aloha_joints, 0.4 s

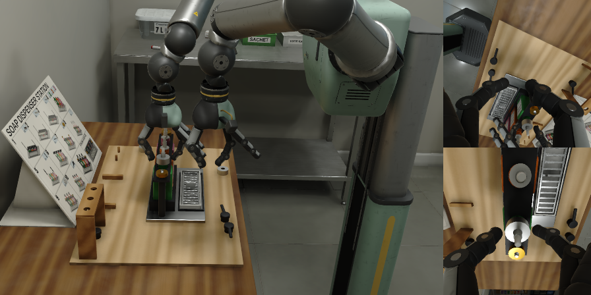R joints 119 -11 -133 88 -42 30 5, 510 71 170, 0 0 -100, -99 -11 0, 41, tips 0 -30 145, 23 102 129, 0 29 147, -23 101 131. L joints 133 51 -128 135 -70 16 7, 395 252 250, 0 0 -100, 94 33 0, 21, tips 0 20 145, 23 -102 129, 0 -19 147, -23 -103 129. Torso joints 838. Base. Camera 453 1257 764, -7 -90 -43, -100 5 6
[2.324, 0.891, -2.233, 2.349, -1.228, 0.284, 0.117, 0.17, 0.000, 0.020, 0.145, 0.023, -0.102, 0.129, 0.000, -0.019, 0.147, -0.023, -0.103, 0.129, 2.076, -0.188, -2.315, 1.538, -0.734, 0.517, 0.081, 0.32, 0.000, -0.030, 0.145, 0.023, 0.102, 0.129, 0.000, 0.029, 0.147, -0.023, 0.101, 0.131, 0.838, 0.000, 0.000, 0.000]

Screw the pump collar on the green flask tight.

[2.325, 0.891, -2.233, 2.349, -1.229, 0.285, 0.118, 0.17, 0.000, 0.020, 0.145, 0.023, -0.103, 0.129, 0.000, -0.019, 0.147, -0.023, -0.103, 0.129, 2.066, -0.185, -2.305, 1.534, -0.752, 0.512, -0.596, 0.23, 0.000, -0.024, 0.145, 0.023, 0.102, 0.130, 0.000, 0.022, 0.146, -0.023, 0.102, 0.129, 0.838, 0.000, 0.000, 0.000]
